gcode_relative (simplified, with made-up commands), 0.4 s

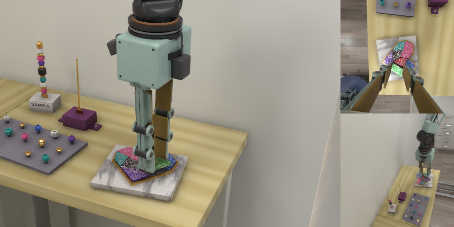R 583 545 59, 0 0 -100, 99 -11 0, 38. Camera -129 234 560, 82 32 -47, 38 -92 3

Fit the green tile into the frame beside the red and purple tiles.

G91 G1 X-0.1 Y0.0 Z-4.4 A-0.7 B0.0 C0.0 S28.1
